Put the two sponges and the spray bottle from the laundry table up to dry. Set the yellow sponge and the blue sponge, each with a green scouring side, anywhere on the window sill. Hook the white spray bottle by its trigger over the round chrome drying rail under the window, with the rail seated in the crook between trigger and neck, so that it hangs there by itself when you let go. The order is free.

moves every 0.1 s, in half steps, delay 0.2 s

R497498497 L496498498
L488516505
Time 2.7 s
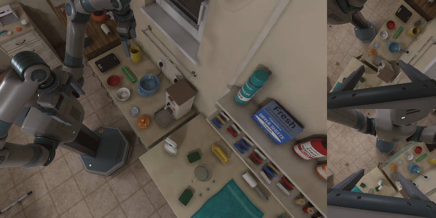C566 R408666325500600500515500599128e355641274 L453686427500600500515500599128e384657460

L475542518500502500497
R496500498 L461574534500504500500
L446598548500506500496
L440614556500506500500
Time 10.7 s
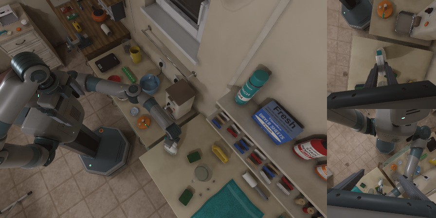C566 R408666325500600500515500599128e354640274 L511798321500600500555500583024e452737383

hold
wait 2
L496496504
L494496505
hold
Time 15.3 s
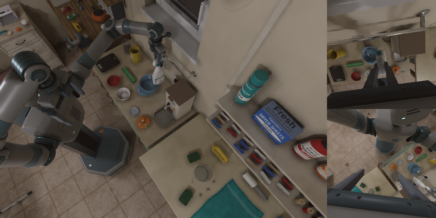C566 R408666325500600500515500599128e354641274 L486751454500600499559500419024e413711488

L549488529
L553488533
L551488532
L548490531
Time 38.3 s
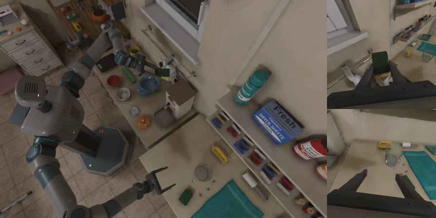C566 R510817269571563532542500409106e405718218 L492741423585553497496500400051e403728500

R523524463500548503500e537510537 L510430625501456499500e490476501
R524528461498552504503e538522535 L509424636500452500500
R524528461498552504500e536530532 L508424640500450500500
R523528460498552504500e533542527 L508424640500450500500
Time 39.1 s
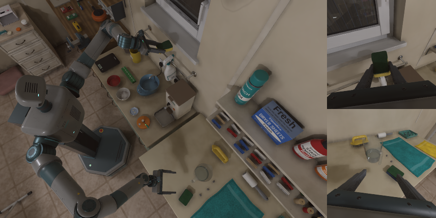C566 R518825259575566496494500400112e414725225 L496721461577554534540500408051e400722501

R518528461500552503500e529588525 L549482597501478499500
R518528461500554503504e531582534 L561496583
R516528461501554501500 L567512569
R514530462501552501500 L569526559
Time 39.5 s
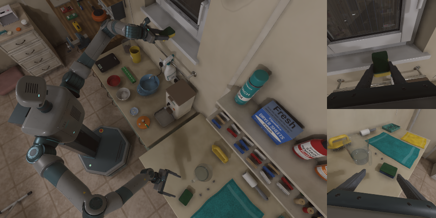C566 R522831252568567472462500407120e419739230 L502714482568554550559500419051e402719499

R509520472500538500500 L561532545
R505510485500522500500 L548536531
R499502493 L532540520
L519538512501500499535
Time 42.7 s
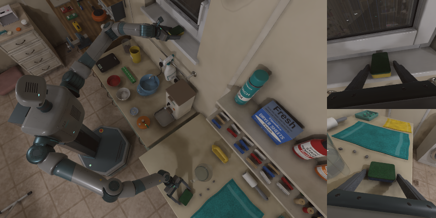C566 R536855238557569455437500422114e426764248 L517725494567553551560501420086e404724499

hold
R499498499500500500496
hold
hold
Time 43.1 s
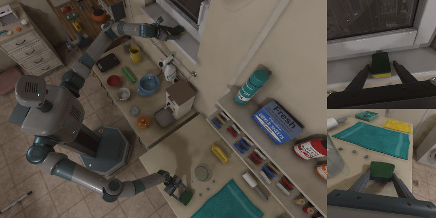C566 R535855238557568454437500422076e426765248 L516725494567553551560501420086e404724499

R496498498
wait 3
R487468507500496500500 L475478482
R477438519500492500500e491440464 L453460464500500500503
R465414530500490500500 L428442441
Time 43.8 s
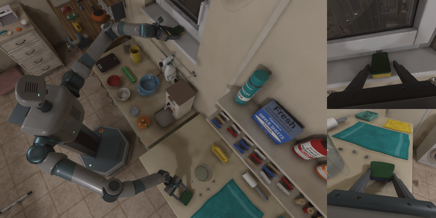C566 R535855238557568454437500422075e426764247 L516725494567554551560501420086e404724499

R458410537500488500500 L415440421499502499505
R462424538500478500500 L421458404500512500500
R469440537500468500500 L436486390500526500500
R472454537501460501500 L453516380500538500500e486502508
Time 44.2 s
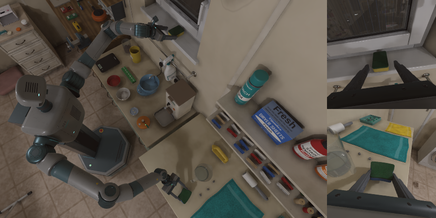C566 R531844242559568457441500419075e425754240 L508718487568553551560500420092e403722499

R475460540501454501500 L468540372499544501504
R473464544501450501500 L475554368499548501500
R472466546501448499500 L478564362499550501503
R469470546500448500500e459486448 L481568359499550501500
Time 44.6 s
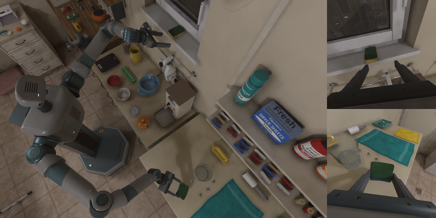C566 R527836248567568469458500409075e419745231 L500718469576553539546500411096e400722501

R469470546500448500500e459490450 L479570358500550500500
R467472547501448501500 L479570358499552501500
R467472550503448500500 L478570356499552501504
R467470550503448500500 L477570358499552501500
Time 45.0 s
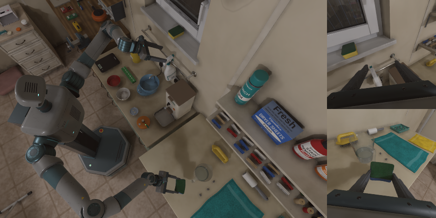C566 R523831256572568489486499401075e412742221 L497729447583553517520500402099e400725502

R464470550501448499500 L475570356500552500503
R463472548500448500500e486454491 L474568358500552500500
R463472548500448500500e496440504 L474568358500552500500e527520485
R463470551501448501500 L474568358499552501500e532516481
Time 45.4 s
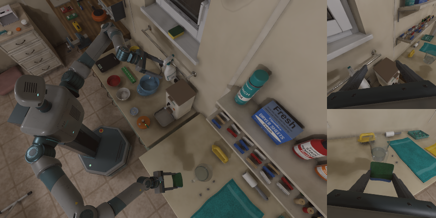C566 R517826265572568513518500402075e406735215 L494741422584553491489500401106e402729501

R463470548501452501500 L474566363499550501505
R472476537500462500500 L478552395497540500500
R478484523500474500500 L483536429497528500500
R484488515500484500500 L488522451499518499500
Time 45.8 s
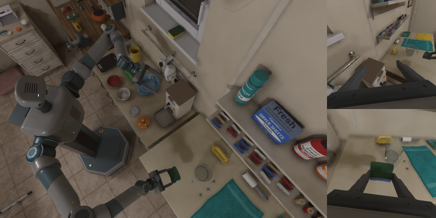C566 R512822272566568531542500409075e407726217 L491751402580553471466501406111e406731499

R487490512501488499500 L489516461500514500500
R490490512501488499500e508490512 L490514466500512500500
R488494511501488501500e507498507 L493512469500512500500
R488494508500488503500 L493514469500512500500
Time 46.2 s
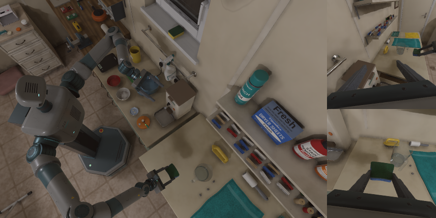C566 R509820275562568539554500416075e408719221 L489757391575553460453500412111e409733497

R486496508500488503500 L491514470500512500500
R486494508499488501500 L490516469500512500503
R480488519500478500500 L485526443500520500500
R472480532500466500500 L479542410500532500504
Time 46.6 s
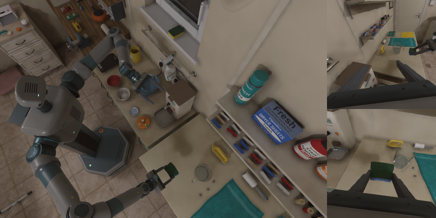C566 R508819277559568543558501419075e408718221 L488759387572553456448500415111e411734496

R466474540500456500500 L474558382500542500500
R462472544500450500500e501508499 L471566369500548500500
R457472545500448500500e500516494 L469568364499550499500
R456472544500448500500e498528489 L466566367499550499504
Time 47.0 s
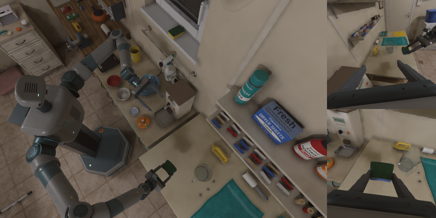C566 R504817281552568552570500429075e408717221 L486765375565553446436500423116e416736492

R455470542500448500500e502534490 L465566366497550500500
R455470542500450500500e503538492 L465566369499550501503
R455472542500450500500e510546496 L466566370500548500500
R456472541500450500500e511546500 L466564376500546500500
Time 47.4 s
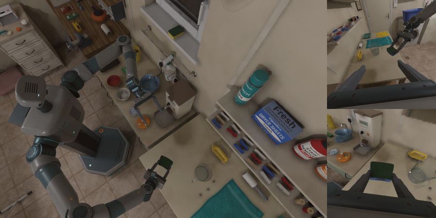C566 R498812288535568564588500452075e407719220 L482776353548553430417500444120e427740483

R456474541501448501500e524544514 L470554391499540499500e555498416
R455472539501448501500 L476542413499534499500e546492427
R455470542500448500500 L484526444499522499500
R453470541500448500500 L490514471
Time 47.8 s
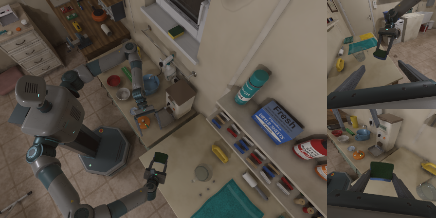C566 R490808296513568572598500482075e409726220 L476788331526553419405500469123e439742466

R455470542500448500500
R455470539500450500500
R465478530500462500500
L497498500
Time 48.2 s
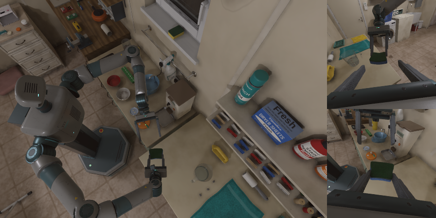C566 R484804301494568573600500507075e413727224 L475791326520553417403500476123e441742463

hold
hold
hold
hold
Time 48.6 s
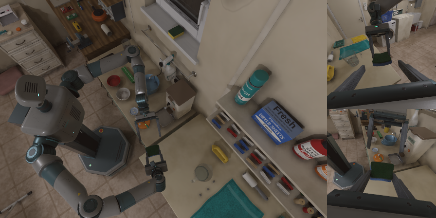C566 R480801305483568571597500524075e416727228 L475791326520553417403500476123e441742463

hold
hold
R498498504 L497500503
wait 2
L496500501
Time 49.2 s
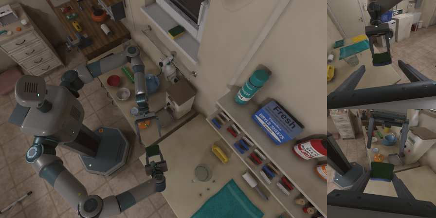C566 R480801305482568571597500524075e416727228 L475791326520553417403500476123e441742463

hold
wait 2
L502514479500502500497
L506528456500502500495
L511542438
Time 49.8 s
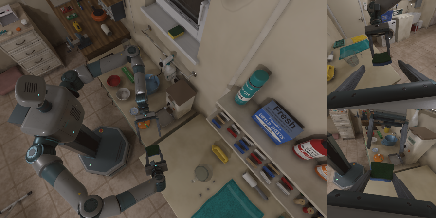C566 R480801305482568571597500524075e416727228 L475791326520553417403500476122e441742463

L512546431
L512544434500498500500
L509538442e525526439
L504526461
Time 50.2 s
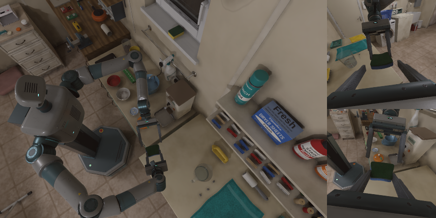C566 R480801305482568571597500524075e416727228 L478798317519553417403500477118e445746456

L499512479500500500497
hold
R497498503 L497500500500500500460
hold
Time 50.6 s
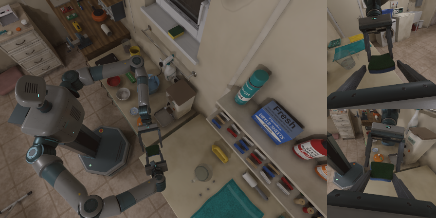C566 R480801305482568571597500524075e416727228 L479802310519553417403499477115e448749448

hold
L497498500500500500497
hold
hold
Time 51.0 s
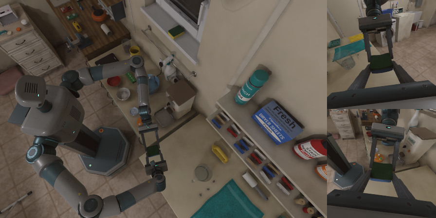C566 R480801305482568571597500524075e416727228 L479802311519553417403499477076e448749448

hold
hold
R496498501500500500537
hold
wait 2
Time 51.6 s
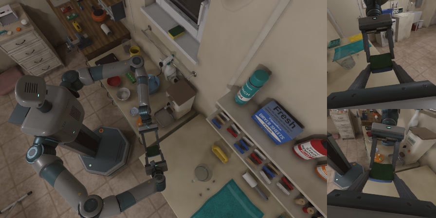C566 R480801305482568571597500524111e416727228 L479802310519553417403499477076e448749448

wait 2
R502492485 L494490517500496500500
R509480456 L490474545500492500500
R515466426e493502493 L493454578500482500500
R520456402e495500494 L501436600499474499500
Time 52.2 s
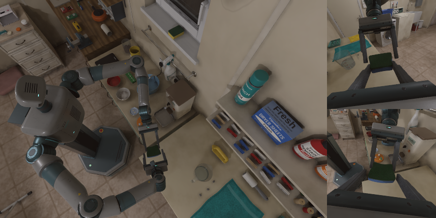C566 R480801305482568571597500524112e416727228 L479802311519553418403499477076e448749448

R521452393e497502497 L512426612499464499500
R521456399e503506503 L526422618500456500500
R515466423e505510506 L535420620500452500500
R509480454e508510509 L541420620500448500500
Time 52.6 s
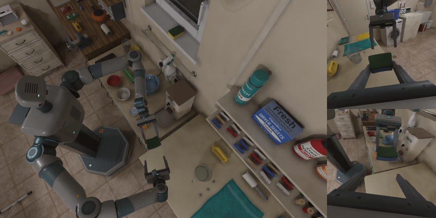C566 R484795291483568571597500524112e414726226 L479793325530553421407500464076e442749461

R501490480500500500500e508506509 L544418620501448499500
L542418622501448499500
R497496500 L542416622501448499500
L541416623500448500500
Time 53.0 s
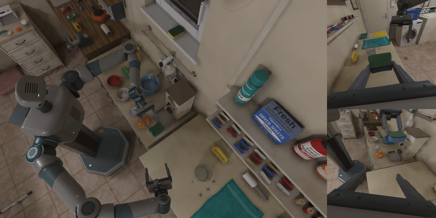C566 R486792281483568571597500524112e414727226 L485781344550553432420499440076e434746473

L541418623500448500500
L540418624500448500500
L540418624500448500500
L538416626501446499500
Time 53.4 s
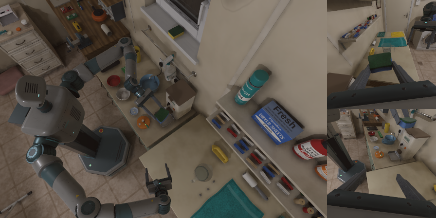C566 R486791281483568571597500524112e414726226 L492768364568553449440500420076e428740481

L537418624501446499500
L535418626500446500500
L535418626500448500500
L535416626500448500500e490456501
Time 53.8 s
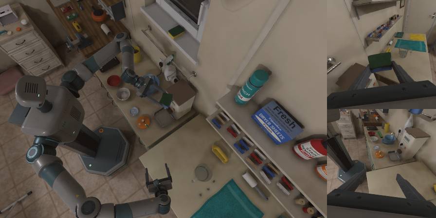C566 R486791281483568571597500524112e414727226 L498755384580553471465500406076e424733485

L532418626503448500500e493454498
L531416627503446500500
L531418627503446500500
L530418626500446500500
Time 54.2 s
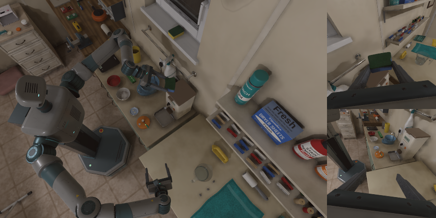C566 R486791281483568571597500524112e414726226 L505740407585553497497500400076e420725487

L530418626500446500500
L528418624501448499500
L528418624501448499500
L528422621501448499500
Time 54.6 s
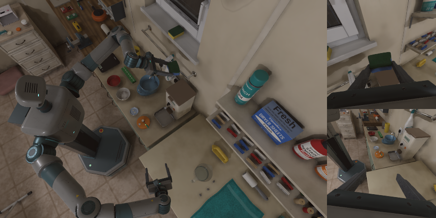C566 R486791281483568571597500524112e414726226 L509729425582553519523500403076e420721486

L534434616503452500500
L543450608503460500500e517472471
L553470595503472500500
L565490582501484499500
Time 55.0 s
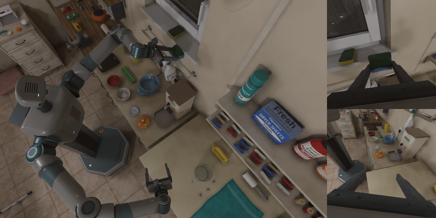C566 R486791281483568571597500524112e414726226 L515716447572554544552500414076e422714481

L571508570
L573520563
L566530553
L554538540
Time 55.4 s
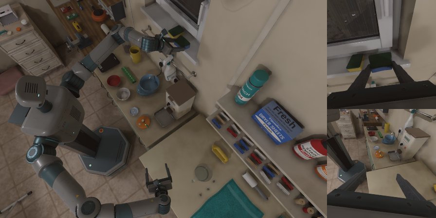C566 R486791281483568571597500524112e414726226 L524714459568554550560500420076e423714480

L539540527
L526544516
L514536509501500499540
hold
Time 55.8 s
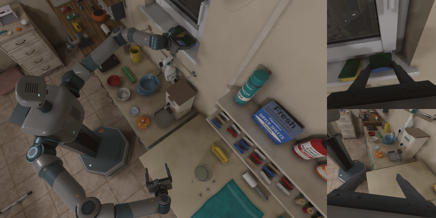C566 R486791281483568571597500524112e414726226 L533720467568553551560500420076e425717480

L500508500
hold
hold
hold
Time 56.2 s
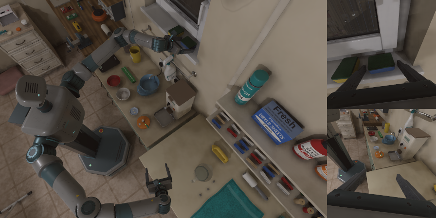C566 R486791281483568571597500524112e414726226 L536725468568553551560501420116e425720481

hold
hold
R496500498 L497496497
hold
hold
R496498498
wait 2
L472482482
L449468463
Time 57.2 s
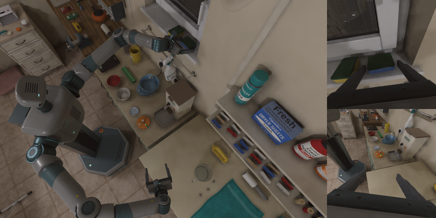C566 R486791281483568571597500524112e414726226 L536725468568553551560501420116e425720480

L420450443
L405440433e493466496
L396434427e493458490
L397434424
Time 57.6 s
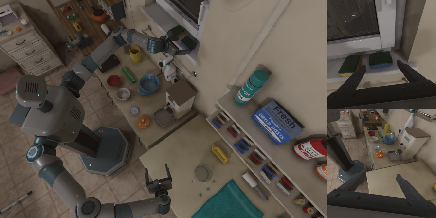C566 R486791281482568571597500524112e414726226 L528720462568553551560500420116e424718481

L405442430499500501500e498452480
L420450441e492448483
L445466461e492458488
L468482480
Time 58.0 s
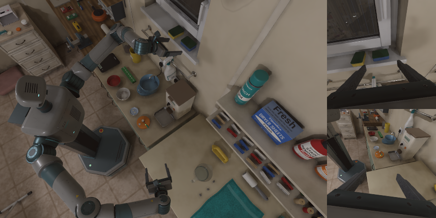C566 R486791281483568571597500524112e414727226 L513710451568552551559500420116e422711480

hold
hold
hold
hold
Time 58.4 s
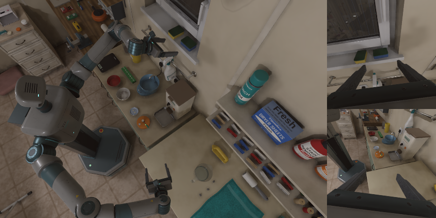C566 R486791281483568571597500524112e414726226 L508707447568553550559500420116e421706479

hold
hold
hold
hold
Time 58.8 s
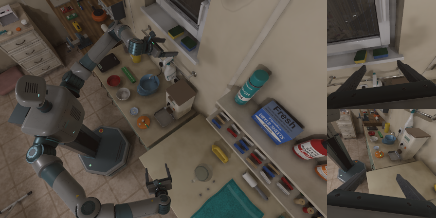C566 R486791281483568571597500524112e414726226 L508707447568553550560500420116e421706479

hold
hold
hold
hold
